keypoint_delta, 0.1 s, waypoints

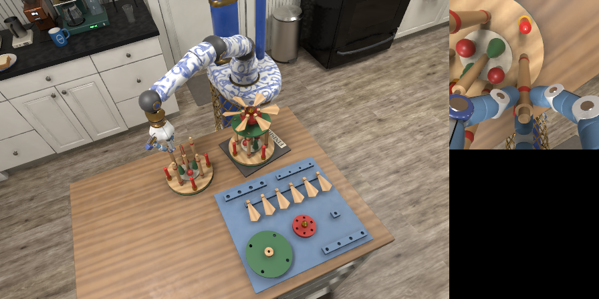R -299 870 697, 0 100 1, -63 0 78, 12, tips 0 -14 146, 12 7 146, -12 7 146. Base. Camera 1033, -7 79 61, 100 8 0

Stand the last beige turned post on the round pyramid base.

R500495501504499495496500503t500497500i502501500m497501500 B500500500
